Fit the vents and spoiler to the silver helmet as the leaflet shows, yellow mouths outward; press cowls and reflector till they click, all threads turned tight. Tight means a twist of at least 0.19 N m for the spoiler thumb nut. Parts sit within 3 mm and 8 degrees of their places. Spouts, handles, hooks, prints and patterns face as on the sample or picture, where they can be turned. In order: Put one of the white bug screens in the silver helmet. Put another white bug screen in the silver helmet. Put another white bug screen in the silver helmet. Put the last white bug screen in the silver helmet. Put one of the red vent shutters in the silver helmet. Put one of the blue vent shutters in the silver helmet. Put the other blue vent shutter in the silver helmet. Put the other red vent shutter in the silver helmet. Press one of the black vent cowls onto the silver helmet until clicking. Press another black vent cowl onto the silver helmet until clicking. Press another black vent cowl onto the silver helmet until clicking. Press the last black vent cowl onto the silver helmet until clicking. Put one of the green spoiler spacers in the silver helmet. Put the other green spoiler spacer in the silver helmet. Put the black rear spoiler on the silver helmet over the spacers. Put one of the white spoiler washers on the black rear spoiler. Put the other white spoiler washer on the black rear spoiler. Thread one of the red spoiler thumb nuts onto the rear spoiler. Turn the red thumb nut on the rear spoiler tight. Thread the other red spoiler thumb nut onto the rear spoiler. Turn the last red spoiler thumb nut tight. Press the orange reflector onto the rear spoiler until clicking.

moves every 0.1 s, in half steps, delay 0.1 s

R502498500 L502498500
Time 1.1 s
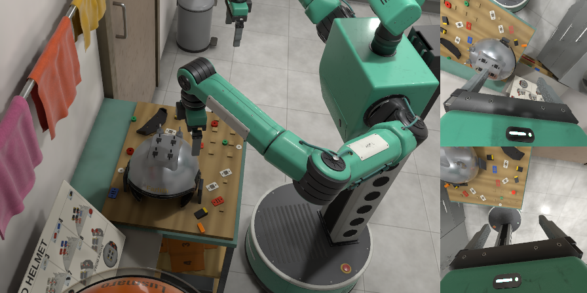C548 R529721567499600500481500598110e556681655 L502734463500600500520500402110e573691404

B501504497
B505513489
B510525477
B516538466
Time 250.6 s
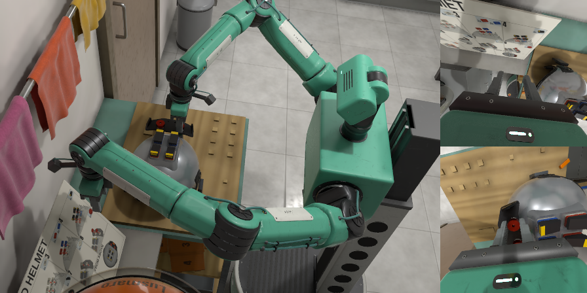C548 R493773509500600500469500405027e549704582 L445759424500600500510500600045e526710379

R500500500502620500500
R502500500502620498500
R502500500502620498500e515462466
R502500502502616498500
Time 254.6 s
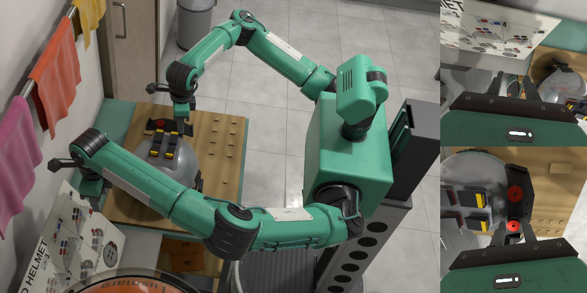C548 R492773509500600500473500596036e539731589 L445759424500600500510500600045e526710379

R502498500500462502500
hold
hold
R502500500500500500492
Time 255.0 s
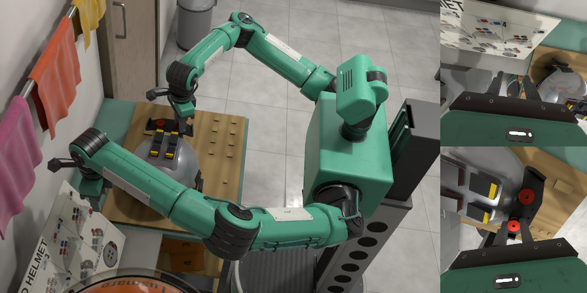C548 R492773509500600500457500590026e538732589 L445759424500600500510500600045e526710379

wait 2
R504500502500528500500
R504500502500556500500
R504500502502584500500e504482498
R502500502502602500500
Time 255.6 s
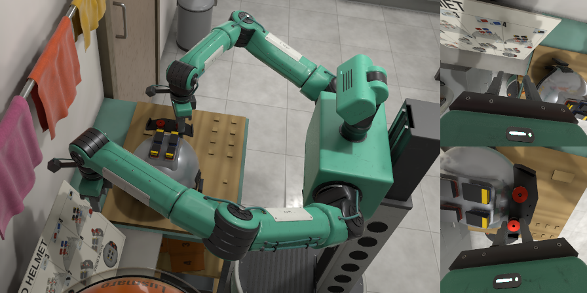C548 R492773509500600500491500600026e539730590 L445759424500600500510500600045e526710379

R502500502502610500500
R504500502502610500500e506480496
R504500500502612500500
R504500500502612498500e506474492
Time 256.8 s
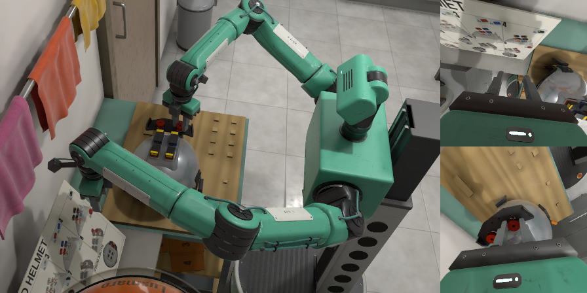C548 R493773509500600500573500431026e545714587 L445759424500600500510500600045e526710379

R502500498502612498500
R502500498502612498500
R502500498500612500500e511470482
R502500500500612502500
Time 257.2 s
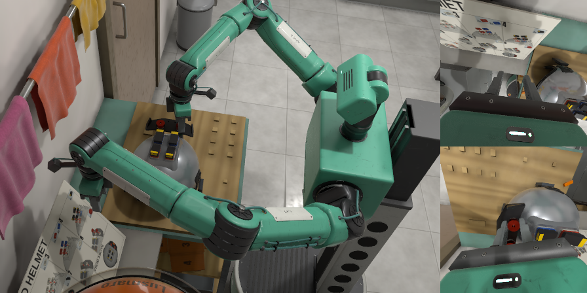C548 R493773509501600500500500400026e548707584 L445759424500600500510500600045e526710379

R502500500502612500504
R502500500502610500500
R502500500502610500500e511464472
R502500500502612500500
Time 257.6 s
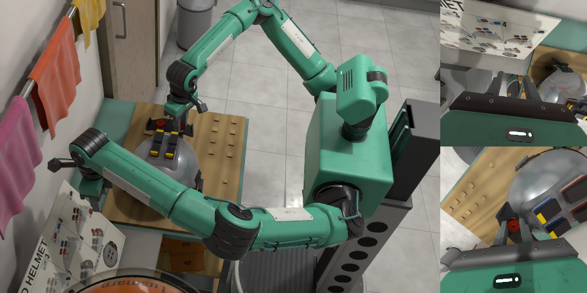C548 R493774509500600500428500431026e551700580 L445759424500600500510500600045e526710379

R500500500502612498500
R502500500502608498500
R502500500502592498504
R502498500502568498500e509478472
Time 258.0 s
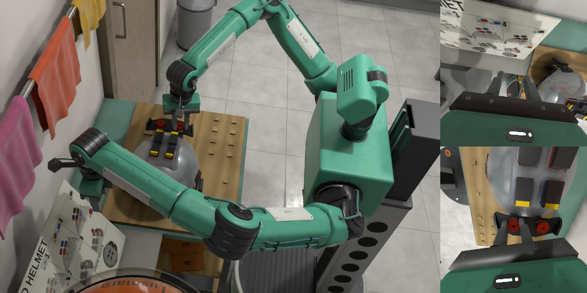C548 R492774509500600500400500499025e554693574 L445759424500600500510500600045e526710379

R502498502500538500500
R502498502500514500500
hold
hold
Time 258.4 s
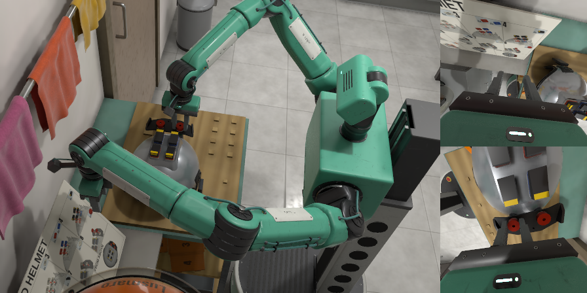C548 R492774509500600500401500516025e556691573 L445759424500600500510500600045e526710379

hold
hold
R502498502500500500511
hold
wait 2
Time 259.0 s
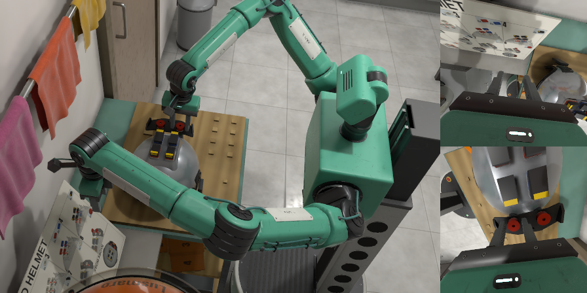C548 R492774509500600500401500516036e556691573 L445759424500600500510500600045e526710379

R504498500500486500500
R504498500500460500500
R504500502500430500500
R502500502500406500500
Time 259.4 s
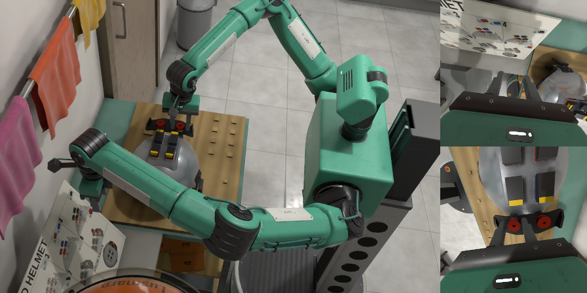C548 R493774509500600500401500489036e554693575 L445759424500600500510500600045e526710379

R502498502498392500500
R504498500498388500500e479540525
R504500502498388502500
R504500502500386502500
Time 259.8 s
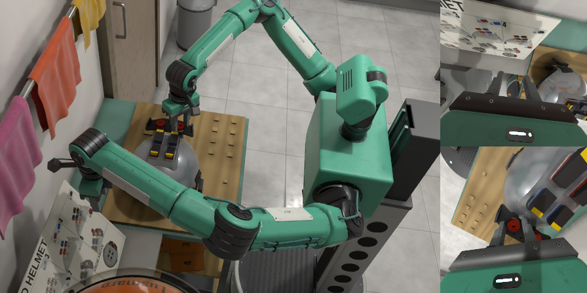C548 R493774509500600500438500421036e550701581 L445759424500600500510500600045e526710379

R502498502500388502500
R502498502498388500500e482536515
R502498502498386500500
R502498502498386500500
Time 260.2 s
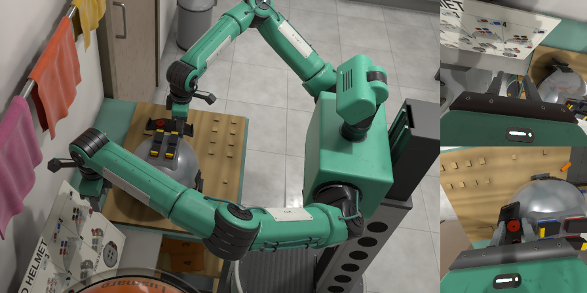C548 R493773509500600500515500401036e547709585 L445759424500600500510500600045e526710379

R502500502500388502500
R502500502500388502500e486532510
R502500502500388500500
R502498502498388500500
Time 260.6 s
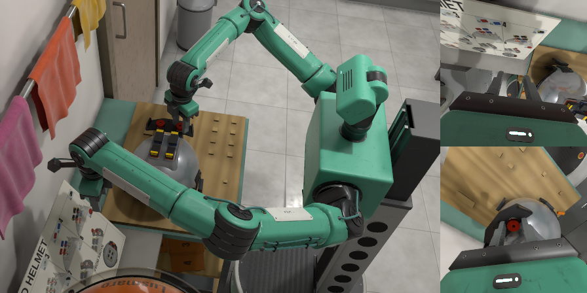C548 R493774509500600501583500444036e544715587 L445759424500600500510500600045e526710379

R502498502498388500500e488530506
R502498502498386500500
R500498500500388500500
R500500502500388500500e488528502
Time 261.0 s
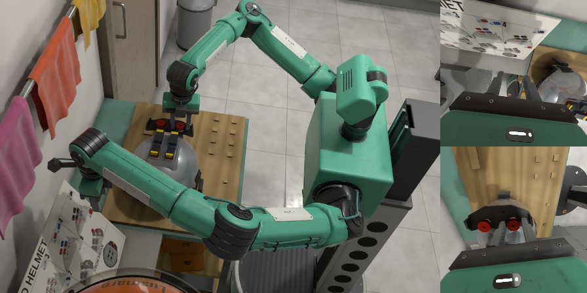C548 R493773509500600500598500521036e542722589 L445759424500600500510500600045e526710379

R502500500498386500500
R502498500498386500500
R502498500500388502500e490526500
R502498500500388502500
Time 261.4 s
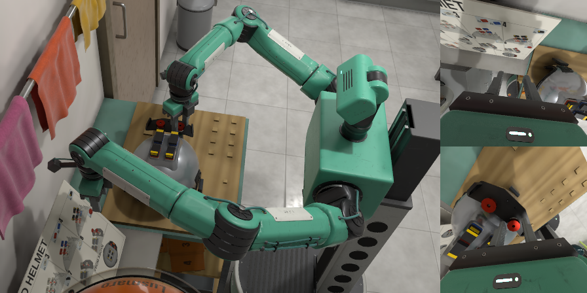C548 R492773509500600500551500586036e540727589 L445759424500600500510500600045e526710379

R502498500500388500500
R502500500498386500500e492522498
R502500500498398500500
R502498500500418500500
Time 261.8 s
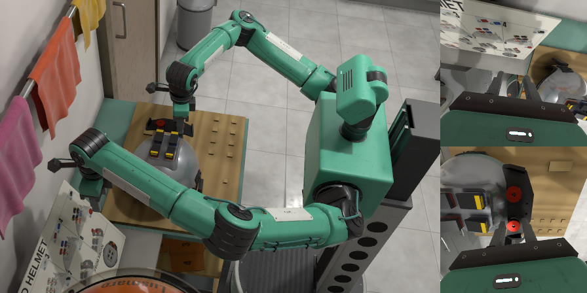C548 R492774509500600500475500597036e539731590 L445760424500600500510500600045e526710379

R502498500500446500484
R504498500500474500500
hold
hold
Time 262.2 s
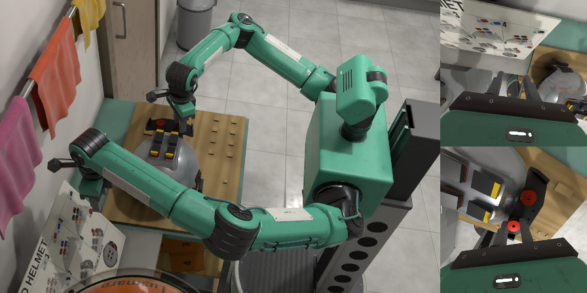C548 R492774509500600500452500587026e538733589 L445759424500600500510500600045e526710379

hold
R502498502500502500493
R502498502500502500504
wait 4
R502500502500526500500
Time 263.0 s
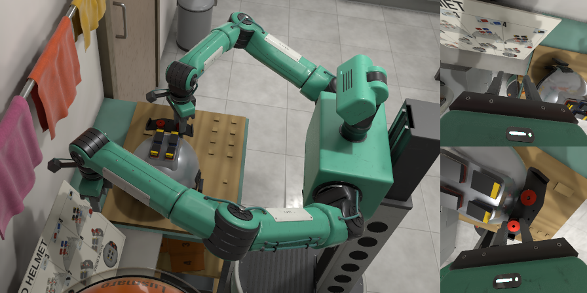C548 R492774509500600500452500588026e538733589 L445759424500600500510500600045e526710379

R502500502500556500500
R502500502502584500500e504484498
R504500502502602500500
R504500502502612500500
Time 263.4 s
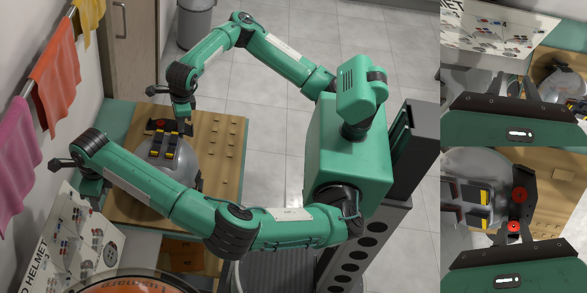C548 R492774509500600500495500600026e539730589 L445759424500600500510500600045e526710379

R504500502502614500500e506478496
R502500500500612500500
R502500500502612500500
R502500500502612500500e506476494
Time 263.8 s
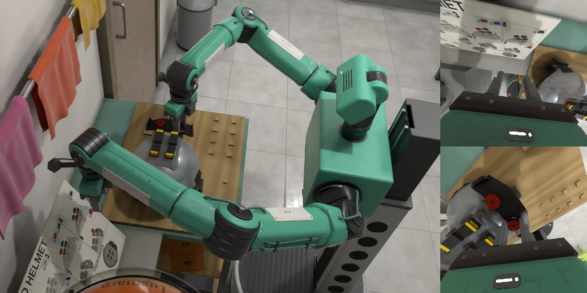C548 R492774509500600500570500572025e541725589 L445759424500600500510500600045e526710379

R502500500502614500500
R502500500502614498500
R502500500500612498500e508476492
R502500500500612500500
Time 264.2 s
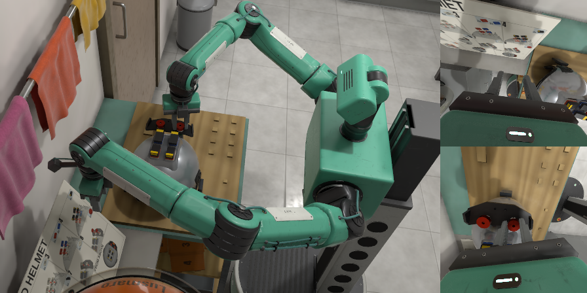C548 R492774509500600500600500498025e543719588 L445759424500600500510500600045e526710379

R502500500502612500500
R502500500502612500500
R502500498502614500500e510470488
R502500498500614500500
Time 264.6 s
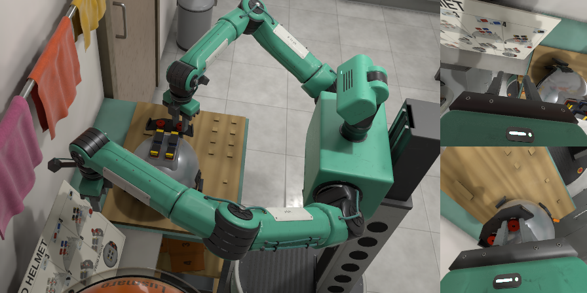C548 R493774509500600500567500426025e545713586 L445759424500600500510500600045e526710379

R502500498502612500500
R502500498502612498504e509468482
R502500498502614498500
R502500498502614500500
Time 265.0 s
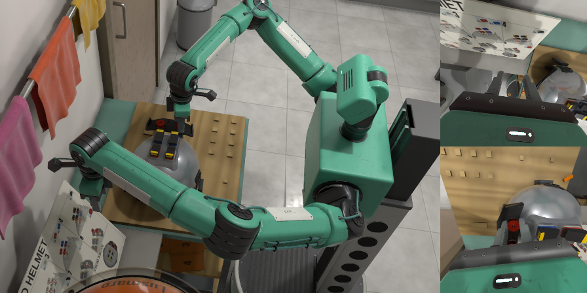C548 R493774509500600500492500400025e548706584 L445759424500600500510500600045e526709379

R502500500502612500500
R502500500502612500500e513466474
R502500500502614498500
R502500500502612498500
